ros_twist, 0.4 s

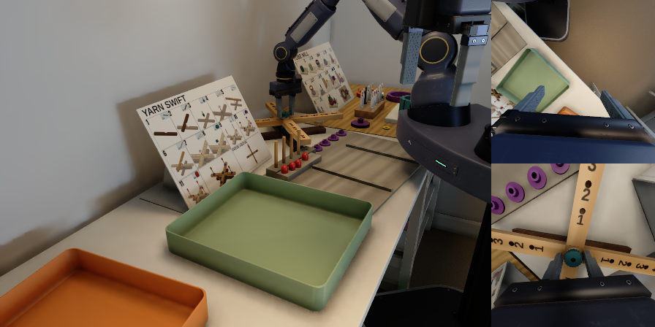R 398 -545 94, 0 1 -100, 95 32 0, 42. L 419 324 405, 0 0 -100, 0 100 0, 110. Base. Camera 749 803 540, -13 -90 -42, -99 16 -3

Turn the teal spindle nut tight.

right_twist: {linear: {x: 0.000, y: 0.000, z: 0.001}, angular: {x: 0.00, y: 0.00, z: 2.01}}
right_gripper: {position: 0.042}
left_twist: {linear: {x: 0.000, y: 0.000, z: 0.000}, angular: {x: 0.00, y: 0.00, z: 0.00}}
left_gripper: {position: 0.110}
cmd_vel: {linear: {x: 0.000, y: 0.000}, angular: {z: 0.000}}
